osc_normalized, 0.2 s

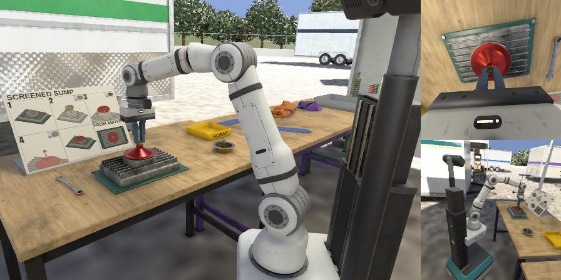R 532 -265 126, 0 0 -100, 72 70 0, 12. Base. Camera 213 685 461, 7 -94 -32, -100 -8 3

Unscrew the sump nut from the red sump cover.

[-0.002, 0.000, 0.002, -0.005, 0.002, 0.002, 1.00, 0.000, 0.000, 0.000]
